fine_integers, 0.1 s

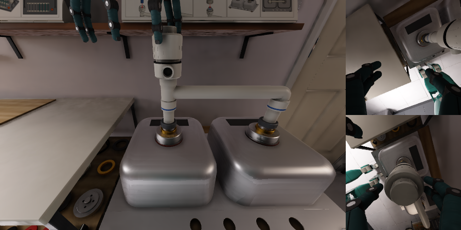R 554 15 290, -1 0 -100, 94 -33 -1, 85, tips 0 -52 145, 12 51 146, -12 50 147. L 551 182 297, 0 0 -100, -49 -87 0, 93, tips 0 56 146, 12 -55 147, -12 -55 146. Base. Head 0 30. Camera 198 0 266, 87 0 -50, 0 -100 0
55397,1495,28971,-25586,-18170,102,8512,0,-5178,14538,1151,5090,14645,-1151,4999,14702,55096,18152,29732,-30389,7930,15,9323,0,5575,14565,1151,-5462,14686,-1152,-5455,14649,0,0,0,1,5219

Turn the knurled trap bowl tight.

55397,1400,28971,-20601,-23600,33,8502,0,-5204,14534,1152,5087,14661,-1152,5015,14701,55093,18151,29750,-30389,7930,11,9342,0,5598,14561,1151,-5418,14680,-1151,-5412,14643,-7,5,0,-1,5218
